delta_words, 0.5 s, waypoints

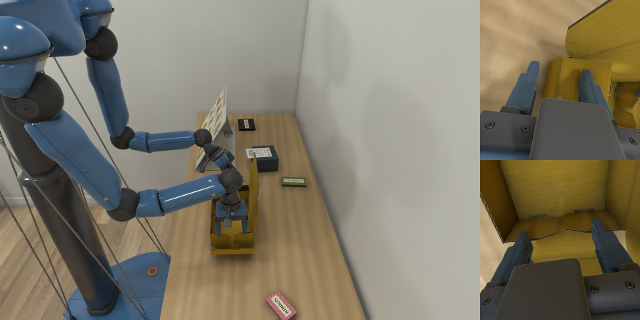R -25 824 734, 0 100 0, 99 0 10, 78. L 1 801 987, 65 70 -30, 4 -43 -90, 52. Base. Camera 903, 0 58 81, 100 0 0

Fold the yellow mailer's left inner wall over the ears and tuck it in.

R left 1 down 11 near 1 tipleft 1 open 1 L right 1 down 33 near 40 tipaway 4 close 4 B500500500
